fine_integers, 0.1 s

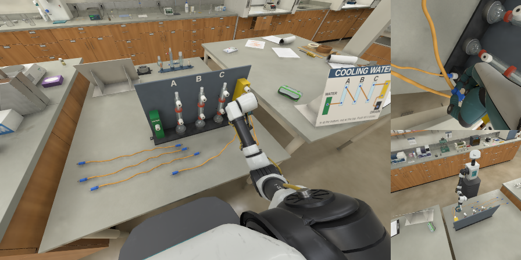R 501 -500 189, 16 -86 -48, 58 47 -66, 3, tips 19 34 106, 18 59 107, 6 45 62, -10 43 55, -22 42 51. Base. Head -19 49. Camera 77 -30 708, 61 -22 -77, -33 -94 1
50077,-50042,18895,6208,22932,-12729,310,1879,3383,10601,1825,5885,10738,634,4502,6227,-1004,4332,5531,-2238,4245,5052,0,0,0,-3364,8491

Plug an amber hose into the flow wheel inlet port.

51605,-51559,20927,3951,23267,-13168,0,1810,4225,10171,1955,5064,10318,636,4504,6218,-1025,4270,5576,-2203,4257,5064,-3,0,0,-3375,8491
